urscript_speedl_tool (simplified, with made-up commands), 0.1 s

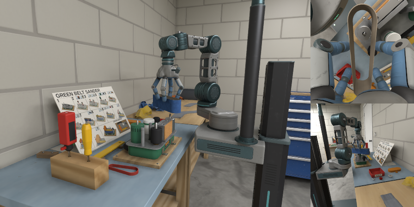R 62 136 1017, 1 100 1, -95 0 33, 77, tips 0 -48 157, 49 0 158, 0 48 158, -48 0 157. Base. Camera 370, 0 17 99, 100 -1 0

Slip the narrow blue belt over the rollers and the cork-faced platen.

speedl(in_tool([0.174, -0.055, -0.001, -0.01, -0.04, 1.03]), a=5)
rq_move(156)
set_thumb([0.000, 0.000, 0.000])
set_index([0.000, 0.000, 0.000])
set_middle([0.000, 0.000, 0.000])
set_ring([0.000, 0.000, 0.000])
set_base([0.000, 0.000, 0.00])
